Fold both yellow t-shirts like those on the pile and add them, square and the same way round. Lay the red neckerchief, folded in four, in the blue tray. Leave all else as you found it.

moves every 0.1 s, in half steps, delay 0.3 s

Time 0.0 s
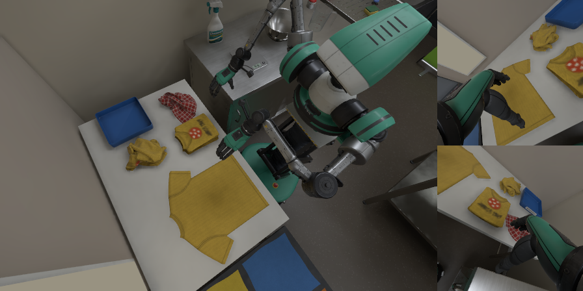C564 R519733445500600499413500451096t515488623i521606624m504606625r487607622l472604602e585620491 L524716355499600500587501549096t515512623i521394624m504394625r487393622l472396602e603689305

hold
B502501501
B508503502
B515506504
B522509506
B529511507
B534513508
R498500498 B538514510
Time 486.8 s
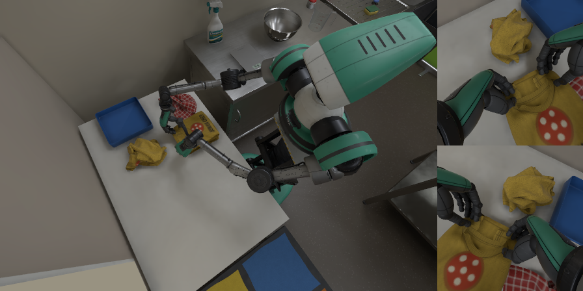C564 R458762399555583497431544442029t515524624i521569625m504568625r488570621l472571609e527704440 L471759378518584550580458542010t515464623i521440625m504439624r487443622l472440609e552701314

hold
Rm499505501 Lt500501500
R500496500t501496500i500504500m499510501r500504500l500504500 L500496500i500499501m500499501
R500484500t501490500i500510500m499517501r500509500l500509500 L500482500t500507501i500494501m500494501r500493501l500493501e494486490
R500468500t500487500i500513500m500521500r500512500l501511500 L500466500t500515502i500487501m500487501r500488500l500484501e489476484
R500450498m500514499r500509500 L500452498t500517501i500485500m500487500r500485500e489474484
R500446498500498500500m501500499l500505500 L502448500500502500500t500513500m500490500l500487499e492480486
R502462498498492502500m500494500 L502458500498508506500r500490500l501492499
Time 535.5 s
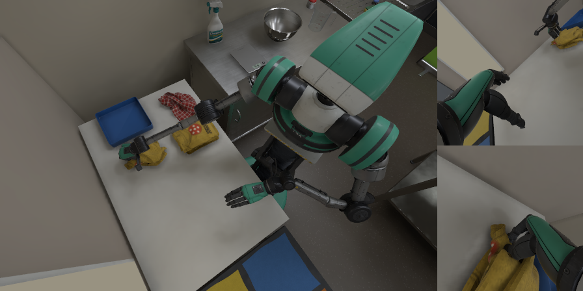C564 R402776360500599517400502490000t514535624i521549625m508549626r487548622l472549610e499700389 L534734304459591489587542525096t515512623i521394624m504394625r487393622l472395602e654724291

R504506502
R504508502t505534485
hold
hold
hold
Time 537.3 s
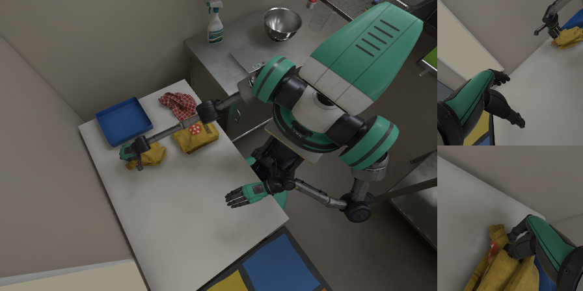C564 R403775359499599516401501490000t515535625i522549625m508550627r487548622l472549610e500704391 L534734304459591489587542525096t515510624i521400625m504396625r487396622l472397603e654724291

R523450471490488508500 L500486500i500505500m500512500r500511500l500509502
R527456467492488506500 L502488498t499497498i500503500m500505500r500510500l500507501
R529460463492486506500 L502488496t499491500m500505500r500504500l500504500
R535466459492486506500 L504488494t500495500i500504500m500501500r500503500l500503500
R537468457494486506500 L506486492t501486500i500509500m500505500
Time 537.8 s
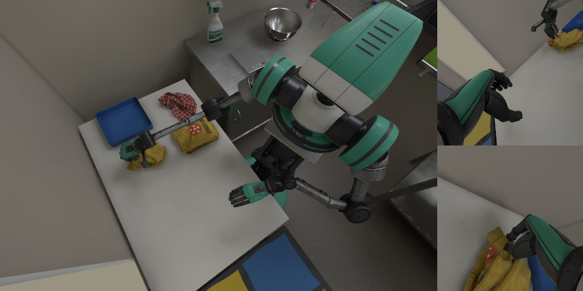C564 R408761352490599506402491481000t515535625i522549625m508550627r487547622l472549610e506714403 L534730304459591488587543525064t515496624i521418625m504416625r487416622l472414609e653724291

R538468453494486508500 L506486492t500497500i501500500m500502500
R540468451492484508500 L506486492t500491500i500502500m500504500
R540470453492484506500 L508486490t500503500i500495500m500499500
R539468457494486506500 L508486490t500503500i500497500m500499500
R539466461494488506500 L506486490
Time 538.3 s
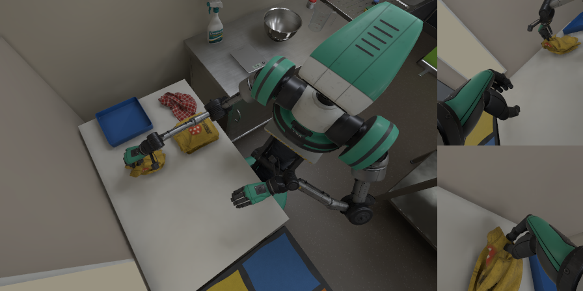C564 R417752341483598498406483469000t515535625i522549625m508550627r487547622l472549610e511719406 L535727302459591489587542525047t515484624i521423625m504421625r487419622l472417609e654722289

R537464463492488506500 L506486492
R537462465494488506500 L506486494
R537458465494490508500 L506486492
R537456467494492508500 L506486492
R537456469494494508500 L506486492
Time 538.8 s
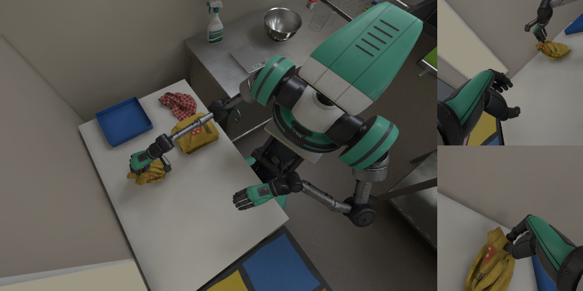C564 R426744331478597490411476461000t515535625i522549625m508550627r487547622l472549610e513721407 L537723300459591489587542525052t515486624i521420625m504420625r487419622l472417609e655721287

R537454469496494508500 L506486492
R539454471496494508500 L506486492
R539452473494492508500 L506484492
R539452473494492508500 L506484492
R537450475494494508500 L506486492
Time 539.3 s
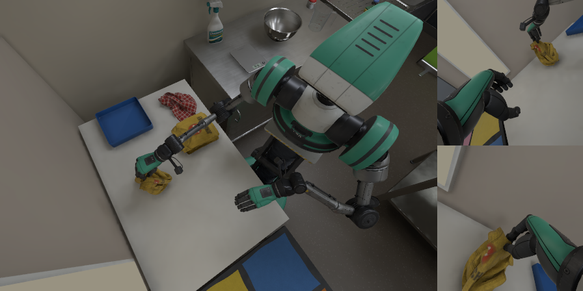C564 R436730321470594484416466457000t515535624i522549625m508550627r487547622l472549610e515723405 L538720298459591489587542525052t515486624i521420625m504420625r487419622l472417609e656718285

R535448477496494508500 L506488492
R533448481496492510500e494496498 L506486492
R533448483494492510500e494496500 L506486490
R532448485494494508500 L506486492
R530446487494494508500 L506488492
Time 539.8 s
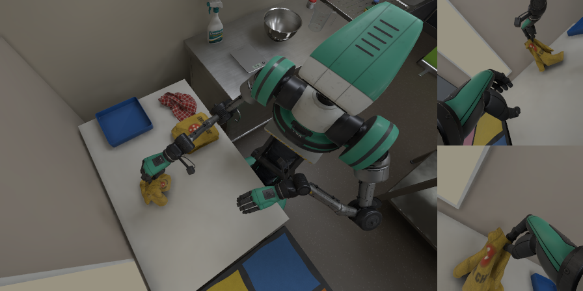C564 R444718315465591478422459454000t515535624i522549625m508550627r487547622l472549610e516723404 L540716296459591489587542525052t515486624i521420625m504420625r487419622l472417609e656717283

R530444489496494508500i497480490 L504488490
R528446491496496506500 L504490490
R528446491494498506500 L502490490
R526444491494498506500 L500490490
R526442491494498508500 L500490488
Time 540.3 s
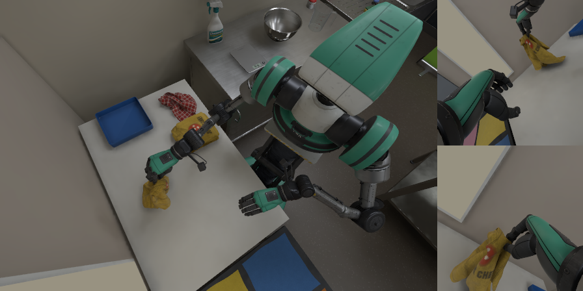C564 R452704312459587472428450452000t515535624i521550626m508550627r487547622l472549610e515722403 L541713293459590489587543525052t515486624i521420625m504420625r487419622l472417609e657715282

R526442493494498508500 L498490488
R528442493496498506500 L498490488
R526440493496498506500 L496490486
R524440495496498506500 L496490486
R524440497494498508500 L494490486
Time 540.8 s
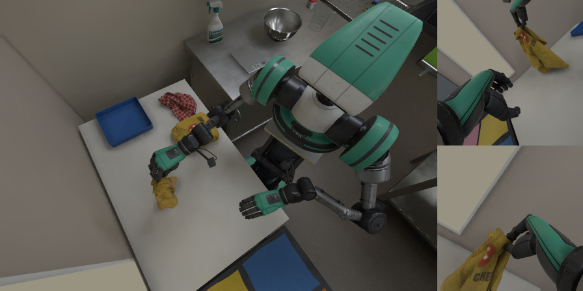C564 R459687309454582466433443453000t515535624i521550626m508550627r487547622l472549610e513720397 L541710290459591489587543525052t515486624i521420625m504420625r487419622l472417609e657713280

R524438499494498508500 L492492486
R522438499494498506500 L491492484
R522436499494498506500e481474479 L491492484
R522436501496498506500 L491490484
R518442503496498506500 L492492486
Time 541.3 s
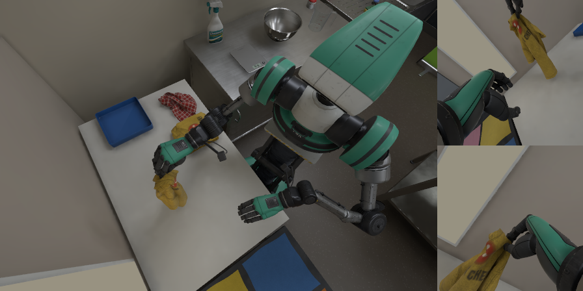C564 R465671308449577462437437455000t515536624i521550626m508550627r487547622l472549610e509715390 L539708286459591489587542525052t515486624i521420625m504420625r487419622l472417609e655712278

R514450504496498506500 L494494488
R510462504496500504500 L494496492
R508472504498500504500 L496498494
R504484504
hold
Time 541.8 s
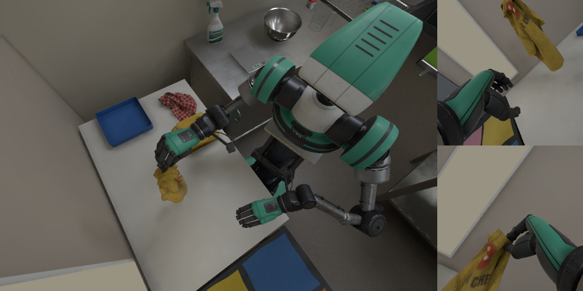C564 R469657308446573458441432457000t515536624i521550626m508550627r487547622l472549610e506709385 L537706282459591489587542525052t515486624i521420625m504420625r487419622l472417609e653711277

L500498500
hold
hold
hold
hold
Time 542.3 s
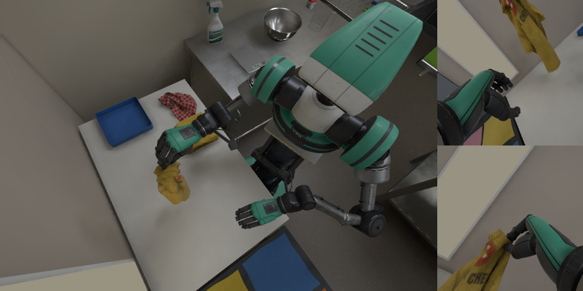C564 R469655308445573458442431457000t515536624i521550626m508550627r487547622l472549610e505708384 L537706282459591489587542525052t515486624i521420625m504420625r487419622l472417609e653711277

hold
hold
hold
hold
hold
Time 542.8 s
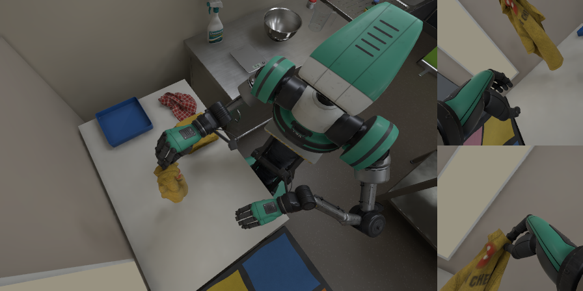C564 R469655308445573458442431457000t515536624i521550626m508550627r487547622l472549610e505708384 L537706282459591489587542525052t515486624i521420625m504420625r487419622l472417609e653711277

hold
hold
hold
hold
hold
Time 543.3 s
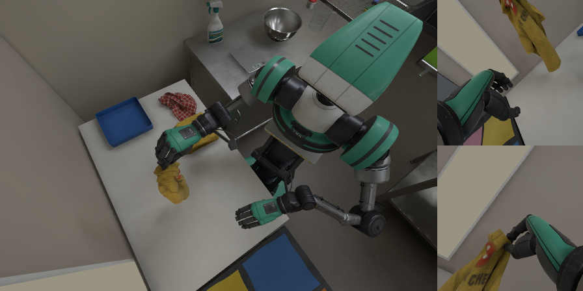C564 R469655308445573458442431457000t515536624i521550626m508550627r487547622l472549610e505708384 L537706282459591489587542525052t515486624i521420625m504420625r487419622l472417609e653711277

hold
hold
hold
hold
hold
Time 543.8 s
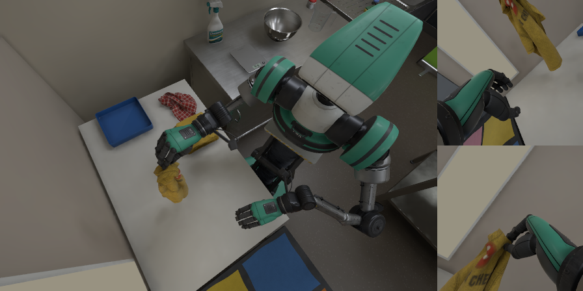C564 R469655308445573458442431457000t515536624i521550626m508550627r487547622l472549610e505708384 L537706282459591489587542525052t515486624i521420625m504420625r487419622l472417609e653711277

hold
hold
hold
hold
hold
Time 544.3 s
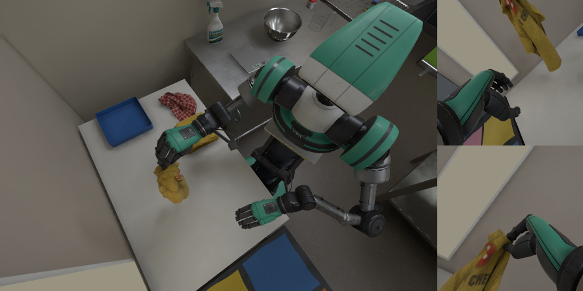C564 R469655308445573458442431457000t515536624i521550626m508550627r487547622l472549610e505708384 L537706282459591489587542525052t515486624i521420625m504420625r487419622l472417609e653711277

hold
L492494496506502500500
L482488495514504502500
L470482491522506501500
L462476487526508503500
L458474487530508503500
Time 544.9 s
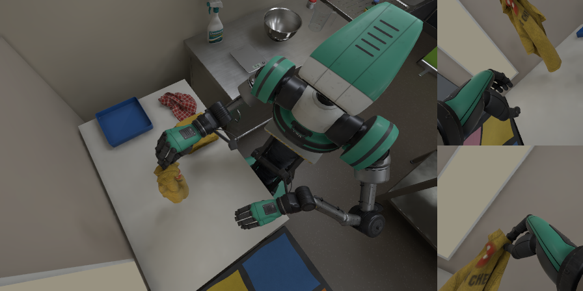C564 R469655308445573458442431457000t515536624i521550626m508550627r487547622l472549610e505708384 L535705282459591494587542525052t515486624i521420625m504420625r487419622l472417609e651711277

L458476489530508503500
L458476489530508503500
L458476491530508503500
L458478493530508503500
L458482493530508505500
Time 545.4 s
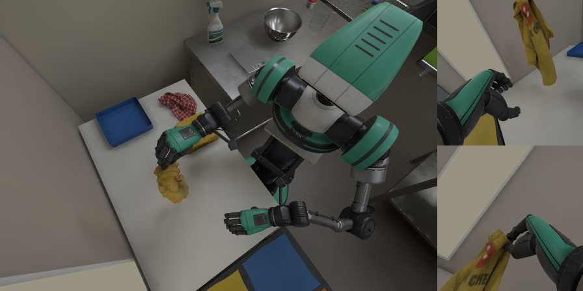C564 R469655308445573458442431457000t515536624i521550626m508550627r487547622l472549610e505708384 L524699280457588520589536529052t515486624i521420625m504420625r487419622l472417609e640709275

L458484493530508505500
L458484495530506505500
L458486497530504505500
L456488497530502505500
L456488499532502505500
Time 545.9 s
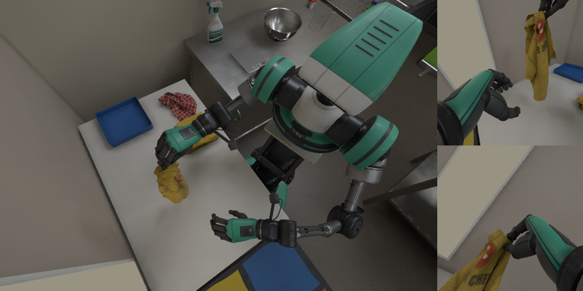C564 R469655308445573458442431457000t515536624i521550626m508550627r487547622l472549610e505708384 L514694279457579545590531531052t515486624i521420625m504420625r487419622l472417609e630708276

L456488501532502505500
L456488503530502505500
L456492505530502505500e462492515
L460494505528502505500e472488507
L466494503524502505500e478486503
